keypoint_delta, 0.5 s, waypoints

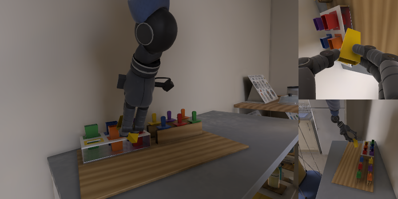R -68 106 456, -32 75 58, 11 64 -76, 31, tips 0 -28 176, 15 17 175, -15 33 179. Camera 256, -1 11 99, 100 5 0

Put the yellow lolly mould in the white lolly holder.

R428479535525533475462480502t500510497i500501500m500482495
